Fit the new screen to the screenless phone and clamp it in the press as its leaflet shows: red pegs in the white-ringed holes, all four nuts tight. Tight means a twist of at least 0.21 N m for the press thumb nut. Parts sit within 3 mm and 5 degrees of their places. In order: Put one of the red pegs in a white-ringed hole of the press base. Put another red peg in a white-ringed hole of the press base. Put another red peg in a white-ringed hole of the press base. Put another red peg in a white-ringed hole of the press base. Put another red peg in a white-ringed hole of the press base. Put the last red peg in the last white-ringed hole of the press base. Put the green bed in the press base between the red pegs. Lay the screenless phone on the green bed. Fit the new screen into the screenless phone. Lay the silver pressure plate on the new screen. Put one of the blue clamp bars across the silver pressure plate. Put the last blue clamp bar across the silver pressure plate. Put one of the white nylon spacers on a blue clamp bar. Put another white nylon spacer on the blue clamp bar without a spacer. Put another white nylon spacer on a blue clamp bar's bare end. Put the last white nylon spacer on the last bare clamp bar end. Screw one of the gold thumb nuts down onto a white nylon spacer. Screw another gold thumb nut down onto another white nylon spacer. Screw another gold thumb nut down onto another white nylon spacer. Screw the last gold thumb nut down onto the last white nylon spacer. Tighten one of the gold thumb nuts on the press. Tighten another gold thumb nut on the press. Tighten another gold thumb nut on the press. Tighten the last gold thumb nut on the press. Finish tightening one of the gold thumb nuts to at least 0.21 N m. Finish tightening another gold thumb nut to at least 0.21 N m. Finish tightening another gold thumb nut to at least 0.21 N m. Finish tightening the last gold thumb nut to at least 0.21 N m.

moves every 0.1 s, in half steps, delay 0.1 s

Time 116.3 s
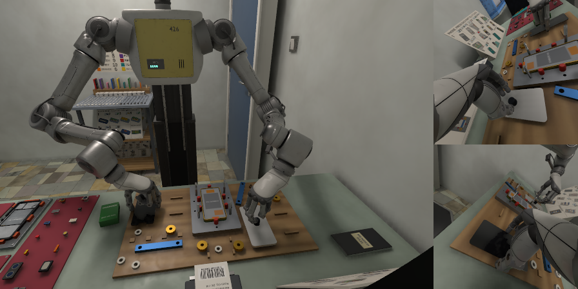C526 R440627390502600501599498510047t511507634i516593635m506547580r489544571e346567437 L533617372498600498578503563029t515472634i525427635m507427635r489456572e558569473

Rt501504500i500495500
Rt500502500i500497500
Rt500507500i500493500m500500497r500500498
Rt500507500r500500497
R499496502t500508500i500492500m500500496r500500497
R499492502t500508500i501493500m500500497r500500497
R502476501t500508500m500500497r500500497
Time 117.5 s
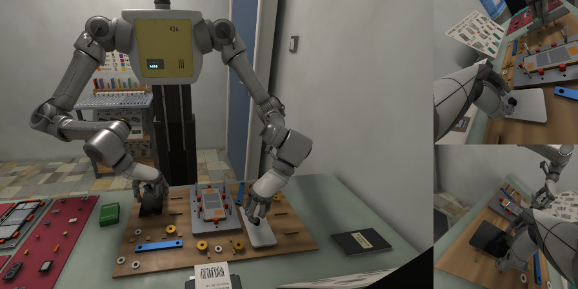C526 R450617390502600501599498510044t512508634i517590635m507547572r489544564e350566433 L533617372498600498578503563029t515472634i525427635m507427635r489456572e558569473

R597466507498500499500
R596466509t500508500m500501499r500501499
R594464508e586506477
R594464508
R596464506
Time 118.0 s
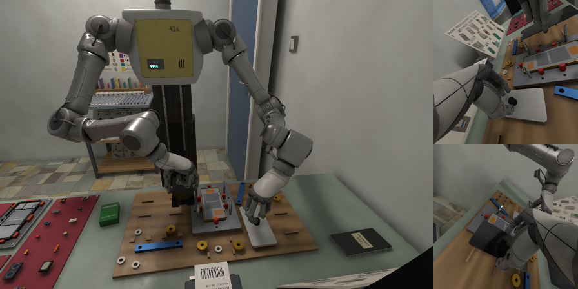C526 R476608391502600500599498510044t512508634i517590635m507548570r489545562e370568425 L533617372498600498578503563029t515472634i525427635m507427635r489456572e558569473

R593472507
R578496505
R558522506
R530544505
R508556503
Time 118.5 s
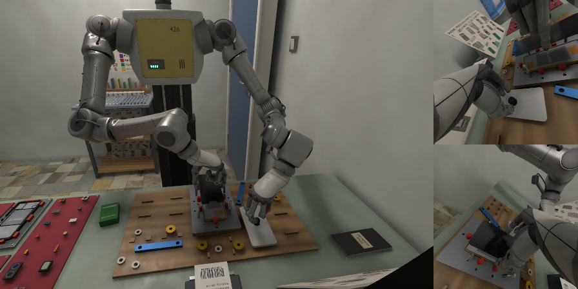C526 R497608393501600500599499510044t512508634i517590635m507548570r489546562e390567421 L533617372498600498578503563029t515472634i525427635m507427635r489456572e558569473

R496554502
R496542502
R497524501
R497510501
hold
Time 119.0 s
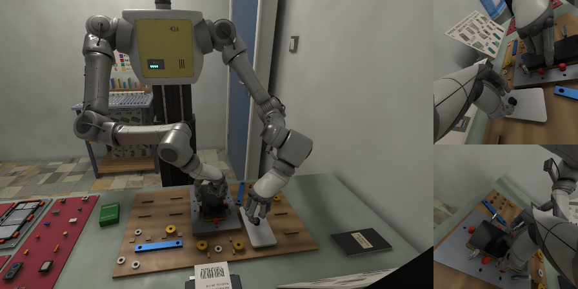C526 R497619392502600500599498510044t512508634i517590635m507548570r489546562e393569425 L533617372498600498578503563029t515472634i525427635m507427635r489456572e558569473

R498498503497500501500
hold
hold
hold
R499500502501502498500
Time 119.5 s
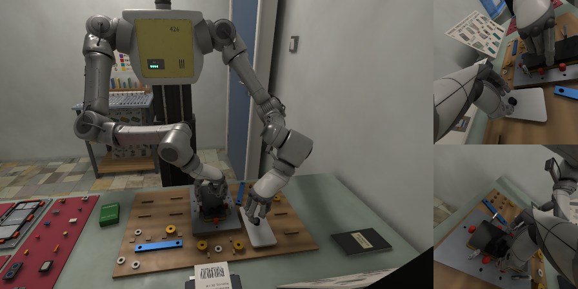C526 R497619393501600499599499510044t512508634i517590635m507548570r489546562e392569425 L533617372498600498578503563029t515472634i525427635m507427635r489456572e558569473

R502502501503502499500
R499506502
R499508502
hold
R497500501
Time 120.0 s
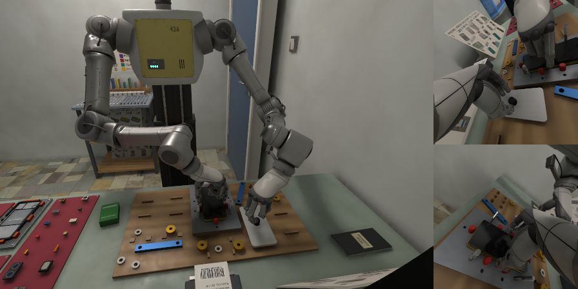C526 R498621393502600500600498509044t512508634i517590635m507548570r489546562e393570425 L533617372498600498578503563029t515472634i525427635m507427635r489456572e558569473

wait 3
R499498502
hold
Rt500506500i500494500
Rt500502500i500498500
Rt500499500i500501500
hold
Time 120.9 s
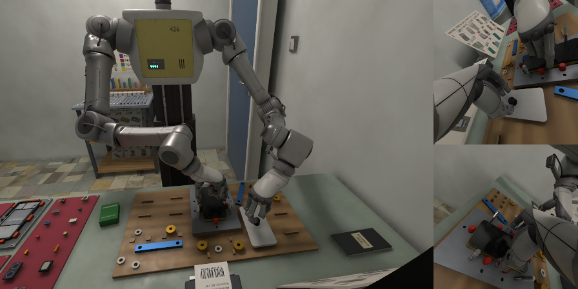C526 R498621393502600500600498509046t512508634i516591636m507548570r489546562e393570425 L533617372498600498578503563029t515472634i525427635m507427635r489456572e558569473

Rt500499500i500501500
Rt500499500i500501500
Rt499497500i500503500
Ri500504500m500500501r500500501
Rt500498500i500505500m500499505r500499505
Ri500503500m500499508r500499506
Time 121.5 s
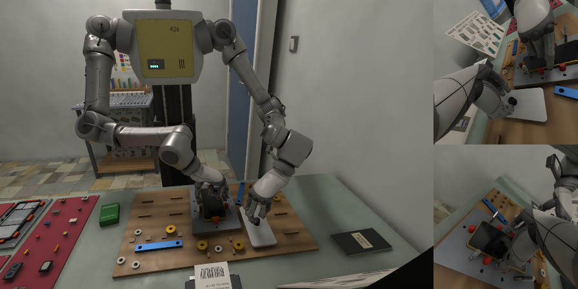C526 R498621393502600500600498509050t511505634i516595636m507548570r489546562e393570425 L533617372498600498578503563029t515472634i525427635m507427635r489456572e558569473

R498494503m500499508r500499506
R496476502r500499504
R494458498500502500500m500500503r500499503
R485462486500514500500
R475480477500528500500
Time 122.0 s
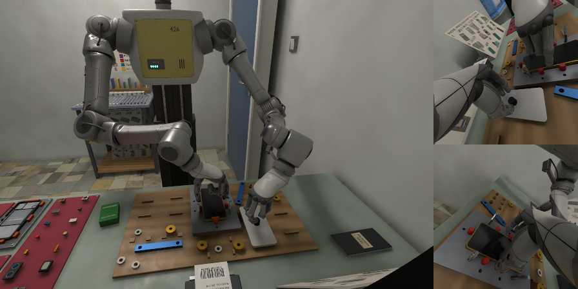C526 R497616392502600500600498509051t511504634i516597636m507547579r489544570e392569424 L533617372498600498578503563029t515472634i525427635m507427635r489456572e558569473

R467496470500536500500
R465504466498538499500
R463506465498538499500
R463508465500540500500
R463508465500540500500e486510515
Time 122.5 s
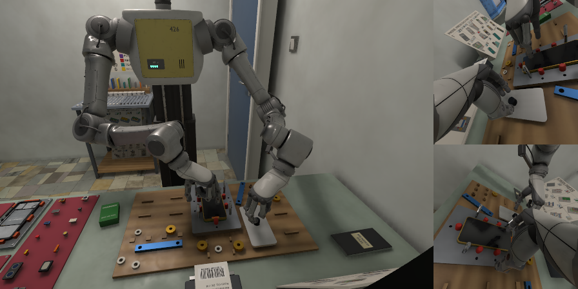C526 R489615384502600500598498478051t511504634i516597636m507547580r489543571e387573430 L533617372498600498578503563029t515472634i525427635m507427635r489456572e558569473

R465506466497540501500e483504508
R463506465497540501500
R463508465497538501500
R465508466500538500500e503512518
R465506466500540500500e495502504
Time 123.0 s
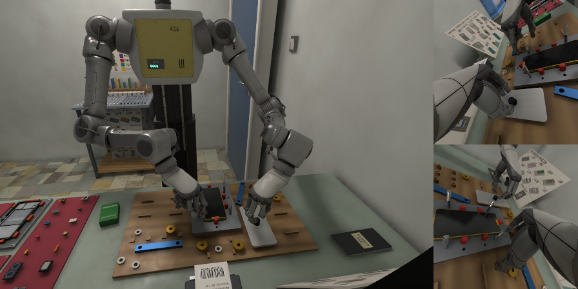C526 R480617374502600499583498444051t511504634i516597636m507547580r489543571e384576435 L533617372498600498578503563029t515472634i525427635m507427635r489456572e558569473

R465504466497540501500e498502503
R463506465497538501500e505506508
R465508466499540502500e501500498
R465506466499540502500e502496494
R463506465498540499500e509500501
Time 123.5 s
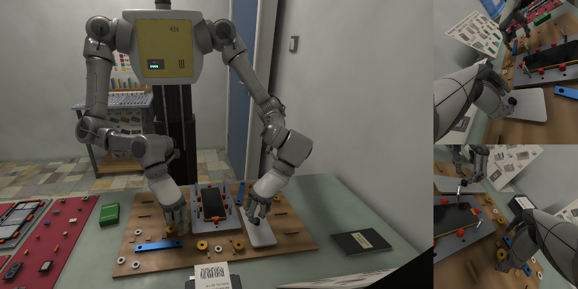C526 R471619364501600499558498418051t511504634i516597636m507547580r489543571e384577436 L533617372498600498578503563029t515472634i525427635m507427635r489456572e558569473

R463506465498538499500e508498495
R465506466499538502500e505492484
R467504467499536502500e510492488
R473504476499528502500e511494490
R481502485500520500500e505492489
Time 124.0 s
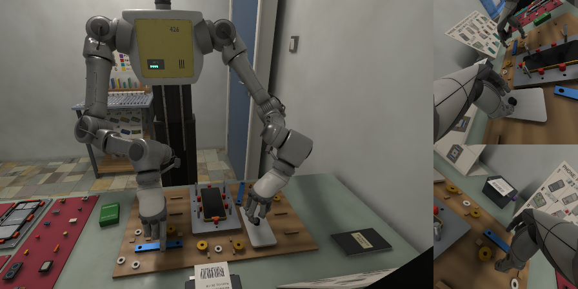C526 R462621354501600498526498403051t511504634i516597636m507547580r489543571e385577435 L533617372498600498578503563029t515472634i525427635m507427635r489456572e558569473

R488500492498512499500e500490486
R495500497e497490486
Re498494489
R497498501500500500500
hold
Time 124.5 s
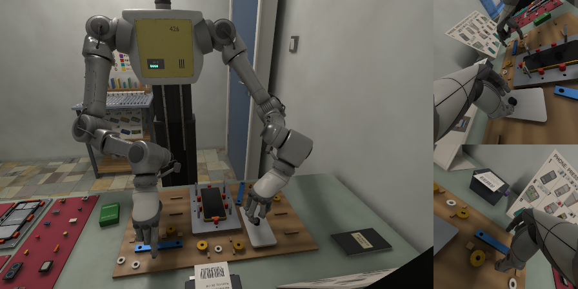C526 R460622352501600497516497401051t511504634i516597636m507547580r489543571e384575432 L533617372498600498578503563029t515472634i525427635m507427635r489456572e558569473

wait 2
Ri500501500m500500501
Rt499496500i502505500m500501512
Rt499491500i505510500m499510533
Rt498488500i506511500m499540550
Rt498490499i506506500m500556541
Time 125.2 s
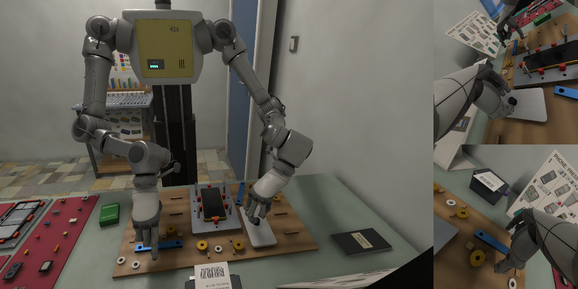C526 R459622352501600497516497401064t510498634i520605636m506551604r489543571e384575432 L533617372498600498578503563029t515472634i525427635m507427635r489456572e558569473

Ri505505499m501548520
Rm501527502
Rm501514500
hold
Rt501504501i500496501m500495501 L497500501
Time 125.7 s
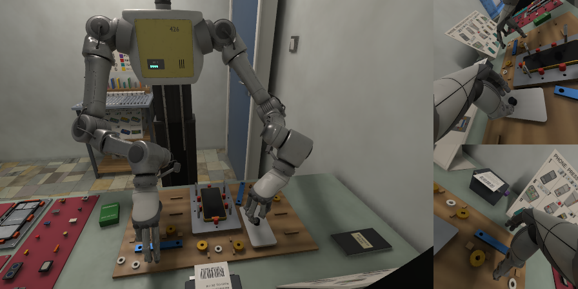C526 R459622352501600497516497401103t509490633i526612635m507610635r489543571e384575432 L533617372498600498578503563029t515472634i525427635m507427635r489456572e558569473

Rt501508501i500492501m500488500 L497508501
Rt502510501i500489501 L496514502
Rt502511500i500489500m500491500 L498520503
Rt502509500i500490500m500492500 L499520502
Rt502509500i500490500m500490500 L497514501
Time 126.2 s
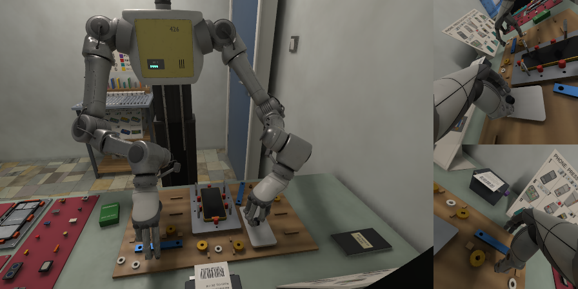C526 R459622352501600497516497401079t511503634i526599636m507598636r489543571e384575432 L533621372498600498578503563029t515472634i525427635m507427635r489456572e557569473

Rt502509500i500490500m500489500 L497506501
Rt502510500i500490500m500489500
Rt502510500i500490500m500489500
Rt502510500i500490500m500489500 Lt500499500i500501500m500501500
Rt502510500i500489500m500494500 Lt501496500i500504500m500504500
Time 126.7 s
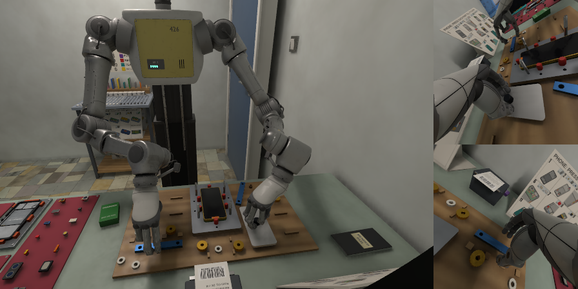C526 R459622352501600497516497401048t513517634i526583636m507581636r489543571e384575432 L533623371498600498578503563029t515472634i525427635m507427635r489456572e557570473

Rt501509500i500494500m500494500
Rt500499500m500498500 Lt501496500i500504500m500504500
Rt500504499i500495499m500495499r500500499 Lt500497500i500504500m500504500
Rt500501500i500498500m500499500r500500501 Lt500497500i500504500m500504500
Rt500501500i500498500m500499500 Lt500497500i500504500m500504500
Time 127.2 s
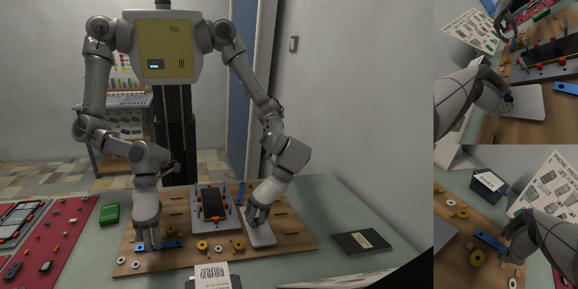C526 R459622352501600497516497401031t514526634i526573635m507572635r489543571e384575432 L533623372498600498578503563018t516467634i525432635m507433635r489456572e557570473

Rt500506499i499497499m500498499r500500499 Lt500497500i500499500m500505500
Rt500502500i500501500m500501500r500501500 Lt500499500i500499500m500500501
Rr499500500 Lt500495499i500503499m500502499r500500499
Rr500500501 Lt501490497i499506498m500504497r500500497
Lt500494498i500504499m500503498
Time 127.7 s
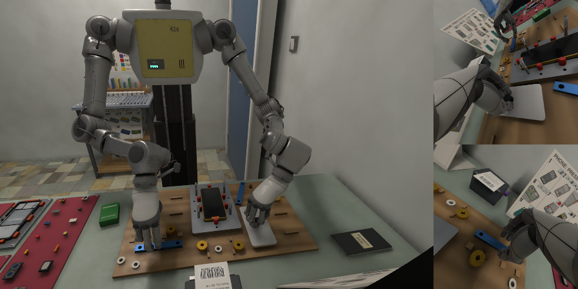C526 R459622352501600497516497401028t515528634i526573636m507573635r489544571e384575432 L533623371498600498578503563014t516464634i526434635m507435635r489456570e557570473

Lt500493498i499504499m500504498r500500497
Lt500492497i499505499r500500497
Lt500490497m500505498r500500497
Lt501490497i499506499m499506498r500500497
Lt500489497r500499497
Lt500489497i499506498r500499497
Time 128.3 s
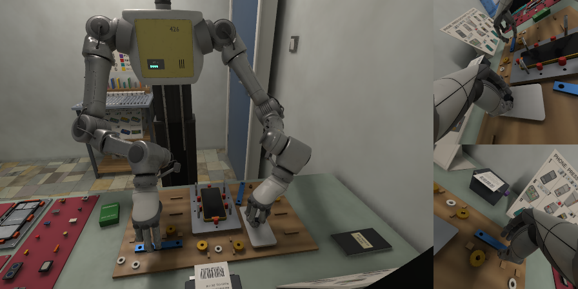C526 R459622352501600497516497401029t515528634i526573636m507573635r489544571e384575432 L533623371498600498578503563013t516464634i525434635m507436635r489456565e557570473

Lt500489497m500505498r500499497
L498496503t500488497i499506498r500499497
L498490503t500488496
L499472502t500488496r500499499
L497448501t500487496i499507498
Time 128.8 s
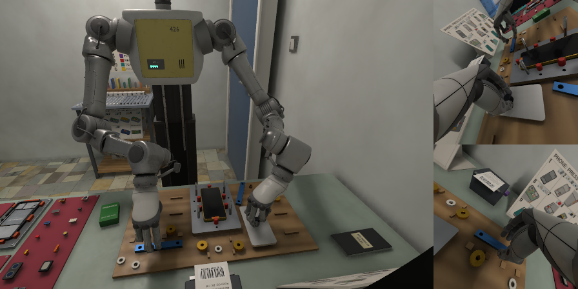C526 R459622352501600497516497401029t515528634i526573636m507573635r489544571e384575432 L533622372498600498577503563012t516463634i526434635m506436635r489454561e557570473

L497426501t500486495i499508497m500506497
L493414503t500486495
L480416513t500485495i498509497m500507497
L458430525t500485495
L435460539t500485495
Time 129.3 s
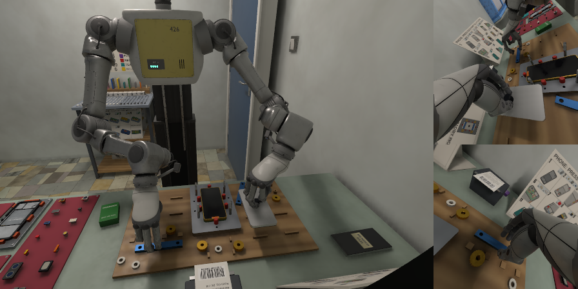C526 R460622352501600497516497401029t515528634i526573636m507573635r489544571e384575432 L530603373498600498577503563012t516463634i526435635m506436635r489454561e561566473

L416486551t500485495e472530525
L405502556t500485495
L405506556t500485495
L409512553t500485495
L419522548t500485495
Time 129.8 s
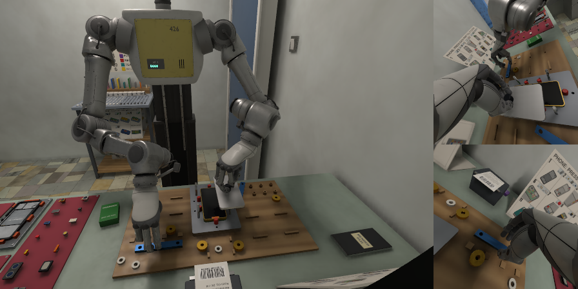C526 R459622352501600497516497401029t515528634i526573636m507573635r489544571e384575432 L508601386498600498577503563012t516463634i526435635m507436635r489454561e555573481

L444540533500500500500t500485495
L468552520t500485495
L487550509t500485495
L495538504t500485495
L499522502t500485495
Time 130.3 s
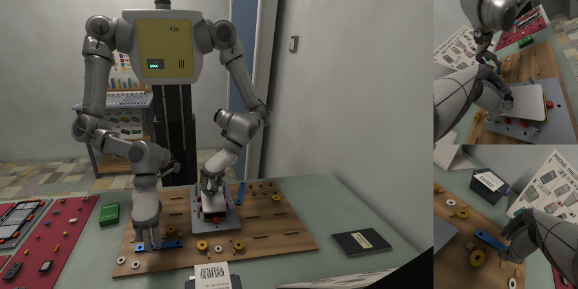C526 R459622352501600497516497401029t515528634i526573636m507573635r489544571e384575432 L498613392498600498577502563012t516463634i526435635m507436635r489454561e548579487

L499508502t500485495
Lt500485495
Lt500485495
Lt500485495
Lt500485495
Lt500485495
Lt500485495
Lt499485495i498510497
Lt499485495
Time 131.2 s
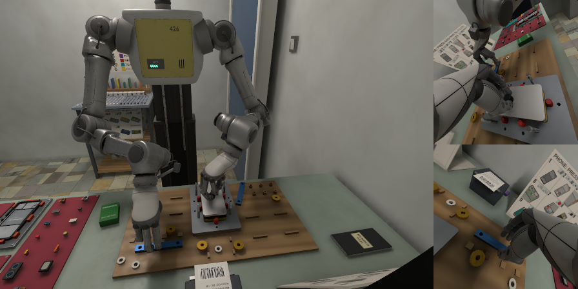C526 R459622352501600497516497401029t515528634i526573636m507573635r489544571e384575432 L498615392498600498577503563012t516463634i526435635m507436635r489454561e547580488

L499498502t499485495
L499498502499498502500t499485495
L501500503500498504500t499485495
L501506503t499485495
L500508500t499485495
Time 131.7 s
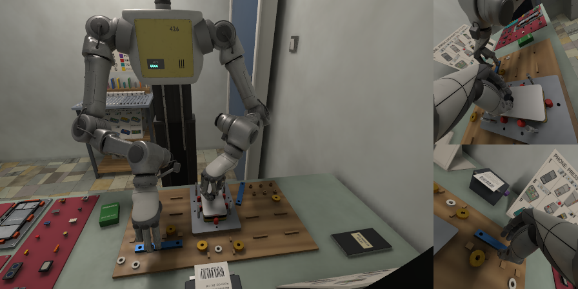C526 R459622352501600497516497401029t515528634i526573636m507573635r489544571e384575432 L498616392496600498577504564012t516463634i525435635m507437635r489454561e547580489

L497506501t499485495
L497502501t499485495
L499500502t499485495
Lt499485495
Lt499485495
Lt499485495
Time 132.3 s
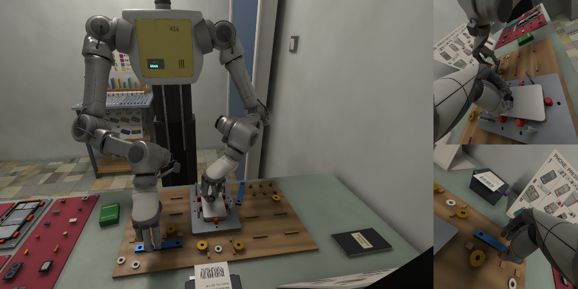C526 R459622352501600497516497401029t515528634i526573636m507573635r489544571e384575432 L498618392496600498577504564012t516463634i525435635m507437635r489454561e547580489

R499500502 L499498502t499489497i499507498m500504498
R499506502 Lt500497499i500502499m500501499
R501514503 Lt500501500i500499500m500499500
R500520504
R498520503 Lt500501500i499499500m500499500
R499514502 Li500499500m500499500
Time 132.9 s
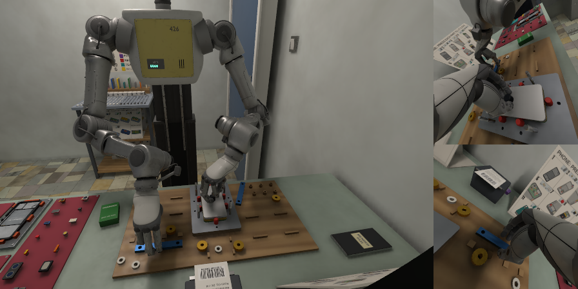C526 R460625352501600498516497401029t515528634i526573636m507573635r489544571e385575433 L498618392496600498577504564015t516465634i526433636m507435635r489454561e547580489

R499506502t500502500i500497500m500498500 L498494503t500503500i500497500m500496500e494504498
Rt501505500i500494500m500495500 L498474503t499506500i500494500m500492500r500501503
Ri500494500m500495500 L504458505500502500500t500502500i500498500m500497500r500502505
Rt501504500i500494500m500495500 L523466512500516500500t499504500i500497500m500496500r500501506
Rt501503501i500499500m500495500 L542484524500530500500r500501506
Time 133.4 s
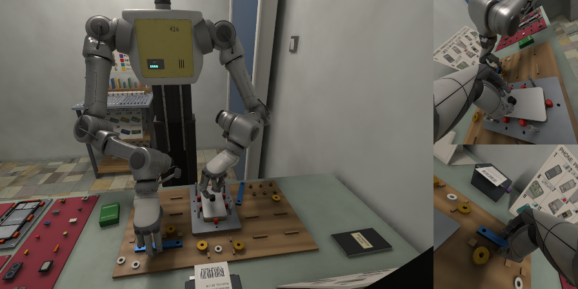C526 R459627352501600497516497401020t516532634i526568636m507569635r489544571e385576433 L499612393496600498578504563024t515469634i526429636m507429635r489456564e548580489

Rt501503500m500495500 L554496530500536500500r500501505
R499500502t500501499i500497499m500499499 L559504533500538500500
Rt501508497i499493498m500497497r500500498 L559506533501540498500r500500502
Rt501514495i499490497m500494496r500500497 L558506532501540498500e545464496
R499496502t502517495i498491497m500492497r500500497 L559508530500540500500r500500501e538466496
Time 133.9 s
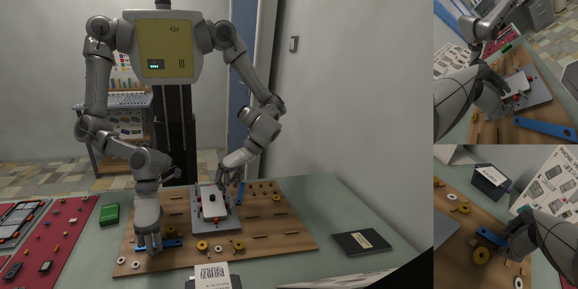C526 R460627352501600498516497401016t516533634i526565635m507566635r489544570e385576433 L514612401497600498594503533029t515472634i526427636m507427635r489456570e564570490

R499490502t501517495m500493498r500500497 L559508533502540501500e537466495
R497474501t501516495r500500497 L559506533503540499500
R502456504t501516495r500500497 L559506533501540498500
R519442515t501516495r500500497 L558506532501540498500
R540440530t501516495r500501497e521490485 L553506532501536498500
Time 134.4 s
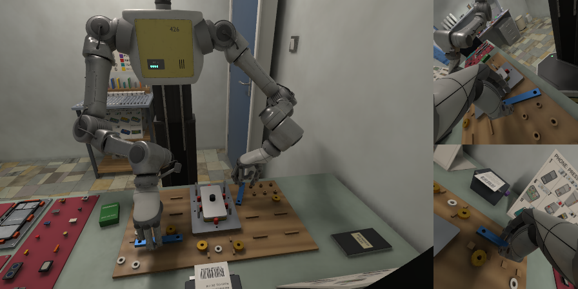C526 R460621352501600497516497401015t516534634i525565635m507565635r489544566e385575433 L530614409497600499600503497029t515472634i526427636m507427635r489457571e573561490

R560450543t501516495r500501497e526482474 L543506525501528498500
R573462553t501516495r500501497e541486481 L529504518501520498500
R576468556t501516495r500501498e555494495 L513502509
R578468557t501516495r500501498e564496503 L502498504502504501500
R578466557t501516495r500501499e568494505
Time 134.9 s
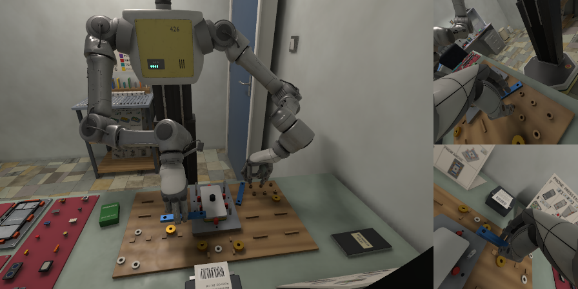C526 R478610365501600497516497401015t516534634i525565635m507565635r489545561e393573430 L538616413497600500598503478029t515472634i526427636m507427635r489457571e577556489

R578468557t501516495r500501499e569494506
R574474555t501516495
R564484548t501516495
R540504530t501516495
R513522513t501516495
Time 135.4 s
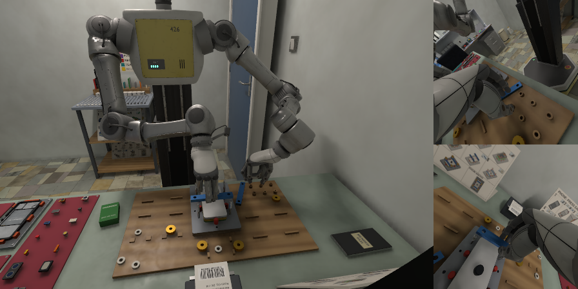C526 R498604378501600497516497401015t516534634i525565635m507565635r489546560e410572433 L538616413497600501597503478029t515472634i526427636m507427635r489457571e577556488

R501520503t501516495e499496494
R497508501t501516495e495490485 L497498501
R497500501t501516495
Rt501516495
Rt501516495
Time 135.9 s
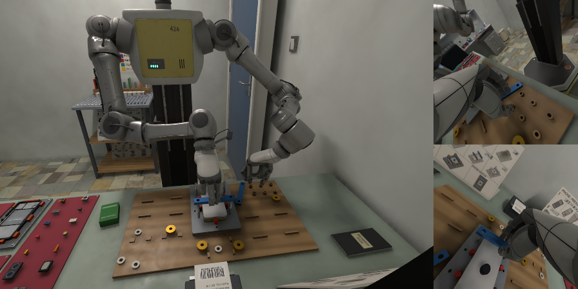C526 R498608378500600497516497401015t516534634i525565635m507565635r489546560e410572433 L538616413497600501597503478029t515472634i526427636m507427635r489457571e577556488

Rt501516495
Rt501516495
Rt501516495
Rt501516495
Rt501516495
Rt501516495
R497498501497498501500t501516495
R496500500t501516495
Rt501516495
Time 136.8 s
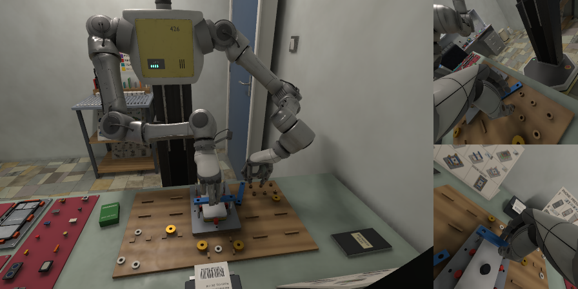C526 R498608378500600497516497401015t516534634i525565635m507565635r489546560e410572432 L538616413497600501597503478029t515472634i526427636m507427635r489457571e577556488

R497500501t501516495
R499502502t500516495m499493497
R499504502t500516495i499492498
R499504502t500516495
R497504501t500516495
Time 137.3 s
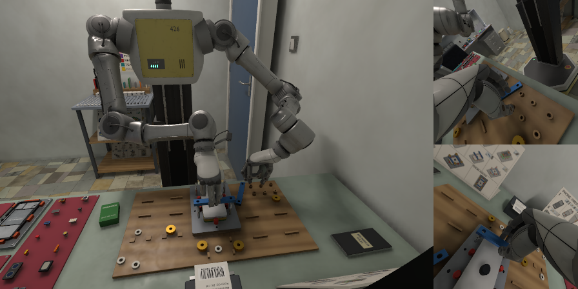C526 R498609378500600496517496401015t516534634i525565635m507565635r489546560e410572433 L538616413497600501597503478029t515472634i526427636m507427635r489457571e577556488

R496504502t500516495
Rt500516495
Rt500516495
R499498502t500516495
Rt500516495m499494497
Rt500516495
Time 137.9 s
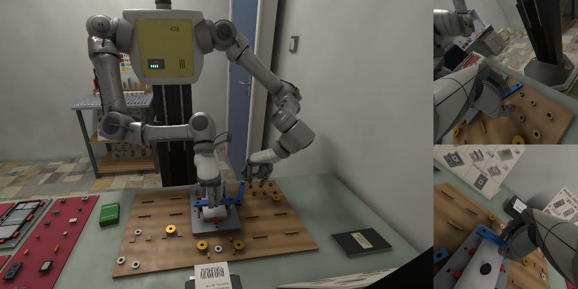C526 R498610378500600496517496401015t516534634i526565636m507565635r489546560e410572433 L538616413497600501597503478029t515472634i526427636m507427635r489457571e577556488

R497498501t500516495m500494498
R497506501t500516495
R496516502t500516495
R498526503t500516495
R499530502t500516495
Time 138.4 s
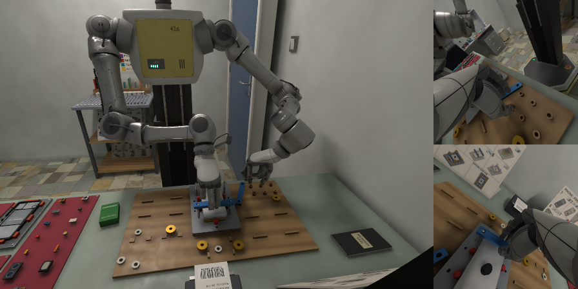C526 R498612378500600496517496401015t516534634i526565636m507566635r489546560e410573433 L538616413497600501597503478029t515472634i526427636m507427635r489457571e577556488

R499522502t500515495
R497510501t500515495
R497504501t500515495
R497502501t500511497i499494498m499495498
Rt500503499i500498499m500499499
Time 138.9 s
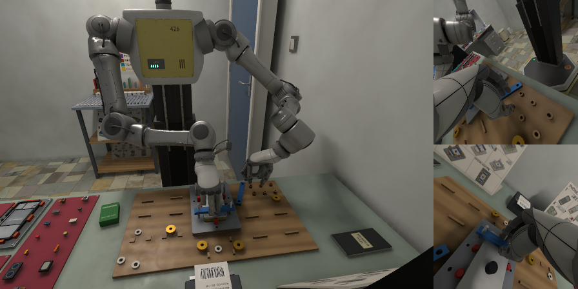C526 R498617378500600496517496401015t516534634i526566636m507566635r489546560e410573435 L538616413497600501597503478029t515472634i526427636m507427635r489457571e577556488

Rt500499500i500501500m500501500
hold
Rt500499500i500501500m500501500
Ri500501500m500501500
Rt500497500i500503500m500503500
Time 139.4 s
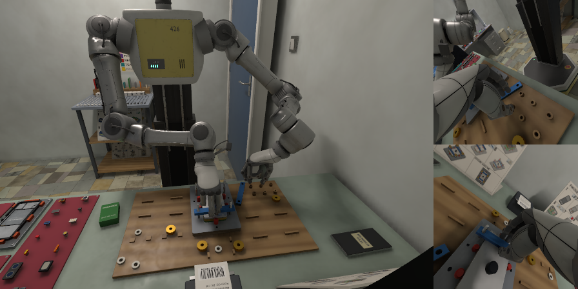C526 R498617378500600496517496401019t516532634i526567636m507567635r489546560e410573435 L538616413497600501597503478029t515472634i526427636m507427635r489457571e577556488

Rt499496500i500504500m500504500
Ri500504500m500504500r500499502
Rt500499500i500504500r500498505
Rr500497507
Ri500501499r500498507
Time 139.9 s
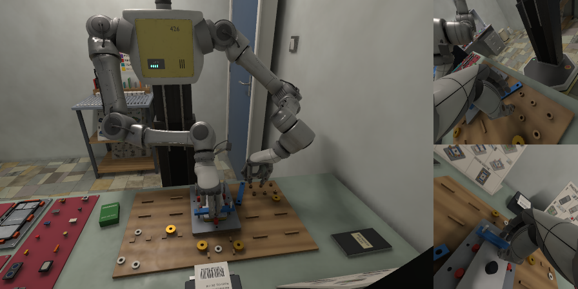C526 R498617378500600496517496401027t515528634i526572636m507572635r489545562e410573435 L538616413497600501597503478029t515472634i526427636m507427635r489457571e577556488

Rr500499506 L494500501
L484504499
R498494503 L469510497
R498478503 L449518494
R494460501r500500501e498492485 L440522493
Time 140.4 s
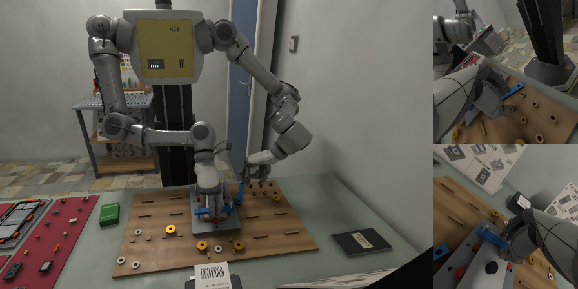C526 R498617378500600496517496401027t515529634i526573635m507572635r489543571e410573435 L535617413497600501597503478029t515472634i526427636m507427635r489457571e576558487

R481450497501494498500 L451518495
R463454491501486498500 L468512498
R440478486503476495500 L481504500498500499500
R422500481503470492500 L490502501
R410512478504466490500e382496484
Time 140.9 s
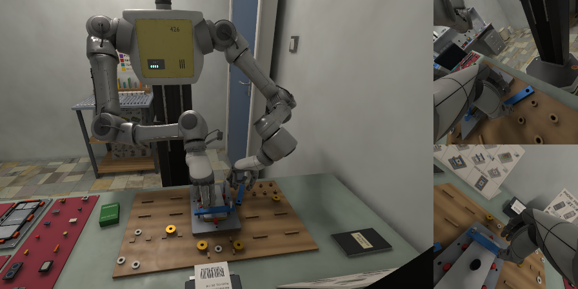C526 R491608376502600497526497404027t515529634i526573635m507572635r489543571e400573431 L525622411497600501597503478029t515472634i526427636m507427635r489457571e571562485

R408516477505466492500e380486483
R410514478505466492500e387478485
R410514478505466492500e390470487
R410514478504466490500e394462487
R411514476504466490500e399452483
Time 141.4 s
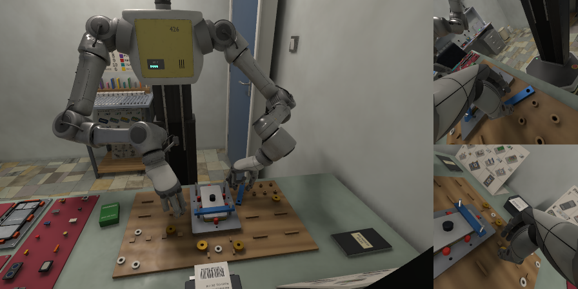C526 R468612370509600503555497416027t515529634i526573635m507572635r489543571e369569428 L524622411497600500597503477029t515472634i526427636m507427635r489457571e571562485

R411514476505466492500
R412516477505466492500
R420520480505470492500
R435524482504476493500
R460528489503486495500
